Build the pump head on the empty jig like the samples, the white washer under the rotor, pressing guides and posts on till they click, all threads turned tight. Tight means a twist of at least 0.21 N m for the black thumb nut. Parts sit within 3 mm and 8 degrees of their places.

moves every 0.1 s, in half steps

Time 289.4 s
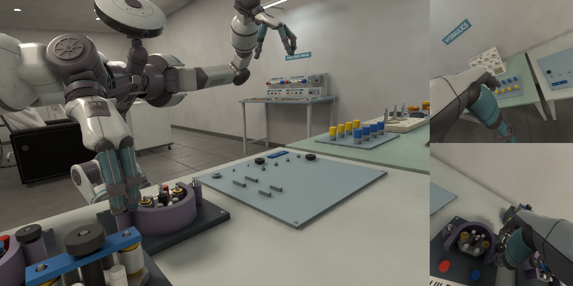C512 R458539351500600500548500412034t522531653i533585654m509585654e330488363 L563470529499600500416499555119t522514652i530370654m506370654e535482636

R500500500
hold
hold
hold
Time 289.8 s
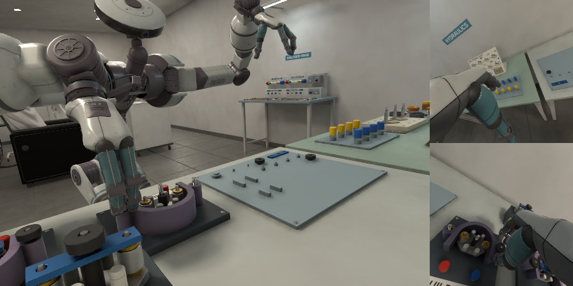C512 R458539351500600500548500412034t522531653i533585654m509585654e330488362 L563470529499600500416499555119t522514652i530370654m506370654e535482636

hold
R499502502498500499500
R496502502497500497500
R497502500
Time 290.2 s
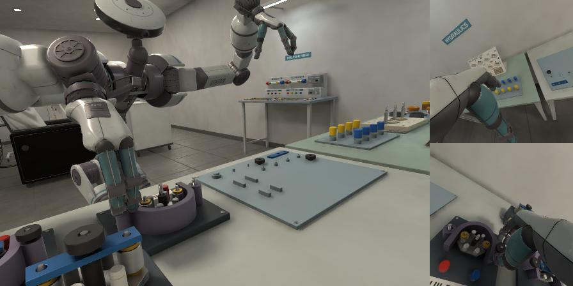C512 R458539351501600499548499412034t522531653i533585654m509585654e329488363 L563470529499600500416499555119t522514652i530370654m506370654e535482636

R500502500498500499500
hold
hold
Rt499502500m500498500
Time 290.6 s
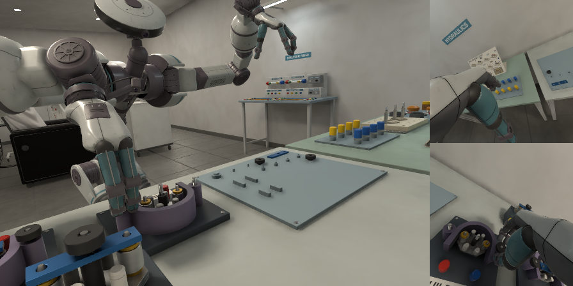C512 R458539351501600498548498412034t522531653i533585654m509585654e329488363 L563470529499600500416499555119t522514652i530370654m506370654e535482636

Rt499505500i500497500m500495500
hold
Rt500504500i500497500m500495500
Rt500504500i500497500m500495500
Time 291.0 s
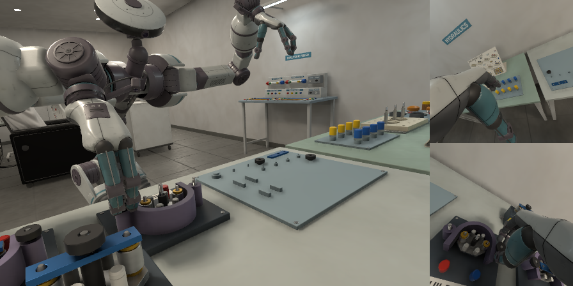C512 R458539351501600498548498412025t521536653i533582654m509580655e329488363 L563470529499600500416499555119t522514652i530370654m506370654e535482636

Rt500504500i500497500m500495500
Rt500499500i500497501m500501500
Ri500497501
Ri500496500m500501499
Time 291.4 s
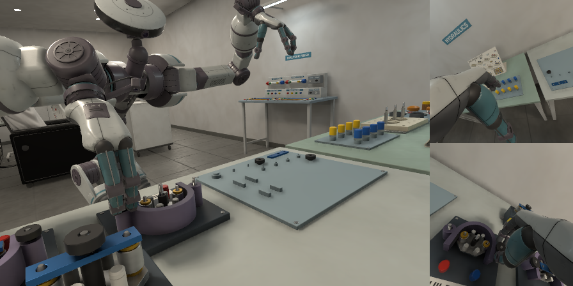C512 R458539351501600498548498412024t521535653i533579655m509580655e329488363 L563470529499600500416499555119t522514652i530370654m506370654e535482636

Rt501507499i500497499m500496499
Rt502518495i499492497m499491497
Rt502518495m499491497
R500500500500504500500t502519494i499491497m499491496
R500498500500522500500t502522493i499490497m500490496
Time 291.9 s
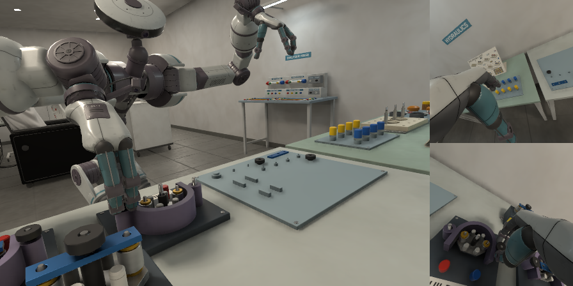C512 R458539351501600498547498412019t521538653i534578654m508578654e329488363 L563470529499600500416499555119t522514652i530370654m506370654e535482636

R500498500500542500500t502523493i498489497m500489496
R501500498500562500500t503525492i498488496m500488496e570488466 Le498500499
R501500498502574501500t504528490i497487496m499487495
R501500498500574503500t508531488i497485494m499485493
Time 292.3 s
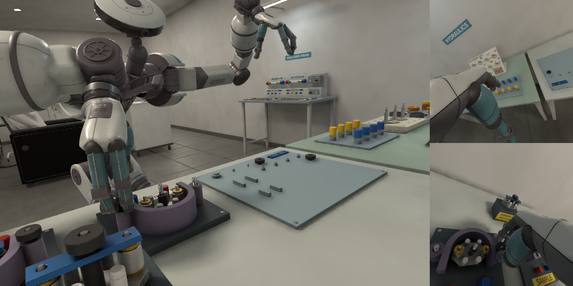C512 R458539351501600498507498400017t515540652i534577654m509578654e342486357 L563470529499600500416499555119t522514652i530370654m506370654e535482636

R500500500500564503500t512532488m499484493e583488469
R498500499499548502500i497485494
R498500499499532502500t512531488
R498500499500518503500
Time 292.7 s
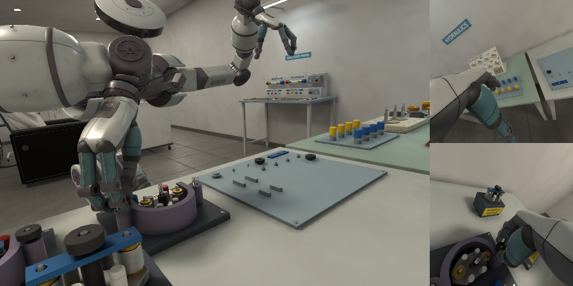C512 R458539351500600498470498405017t516540652i535577654m509577654e355484352 L563470529499600500416499555119t522514652i530370654m506370654e535483636

hold
Rt513532488
R498500499
R498500499498502499500
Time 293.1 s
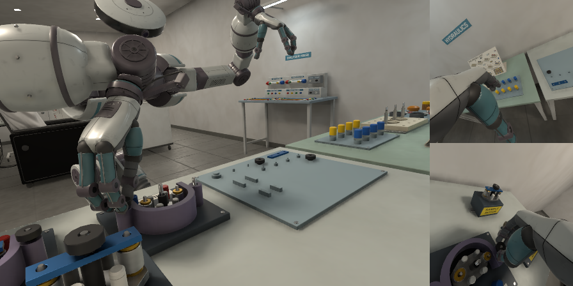C512 R458539351499600499468498405017t517540652i535577654m509577654e356484352 L563470529499600500416499555119t522514652i530370654m506370654e535483636

R498500499498512499500
R500500497500524500500e525486493
R501500498502530501500 Le497496503
R501500498499536502500t513532487i496483494e538444496 Le499496504
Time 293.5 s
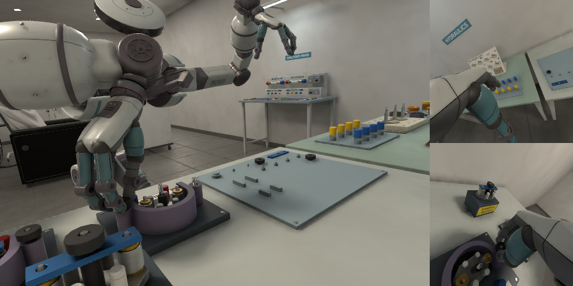C512 R458539351500600499455499411017t518540652i535577654m509577654e360482351 L563470529499600500416499555119t522514652i530370654m506370654e535482636

R500500497499538502500e540428497
R498500499499544502500e544432499 Le497500500
R498500499499548502500e545442500
R500500497500550503500t515532487m499484492e543448500
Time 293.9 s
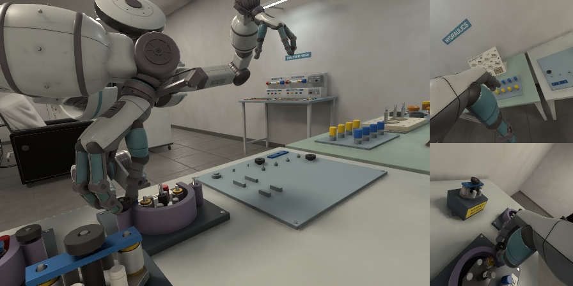C512 R458539351499600498431498428017t517540652i535578654m509577654e368469351 L563470529499600500416499555119t522514652i530370654m506370654e535482636

R498500496502554501500e541456502
R498500499500546500500
R501500496499532502500t517533487m498485493e526480501
R502500494502518501500
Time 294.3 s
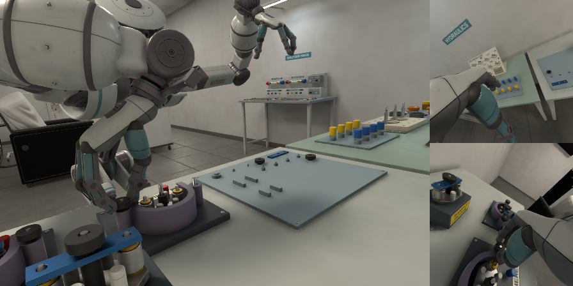C512 R458539351499600499412498453016t516540652i534577654m509574653e375463351 L563470529499600500416499555119t522514652i530370654m506370654e535482636

Rt518533487m499488495
R502500494500502500500
hold
R502500494500504500500
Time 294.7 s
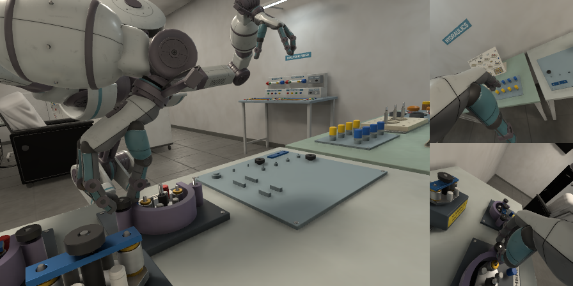C512 R458539352498600499411498455015t516540652i534577654m508572652e376462351 L563470529499600500416499555119t522514652i530370654m506370654e535482636

R502500494500520500500t519534486i497482493m500491496
R501500493500538500500e516492500
R501500493501556498500
R502500491501570498500e517498499
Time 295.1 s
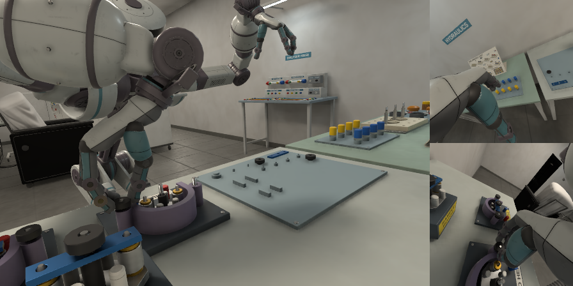C512 R458539352498600499404498473014t515540652i535577654m508571652e378461351 L563470530499600500416499555119t522514652i530370654m506370654e535482636

R502500491500570500500t521534486i495481493m500493497e514498499
R501500493500564500500e508500499
R499500492501548498500
R499500492501532498500t523534486
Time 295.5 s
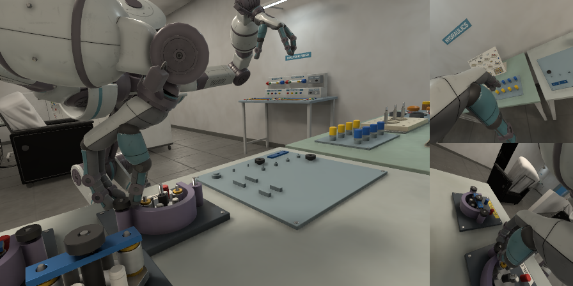C512 R458539352498600500402498520014t515540652i534578654m508572652e381461351 L563470530499600500416499555119t522514652i530370654m506370654e535482636

R498500493501518498500
hold
hold
Rt515519495i498489497m500495498
Rt501502500i500499500m500499500
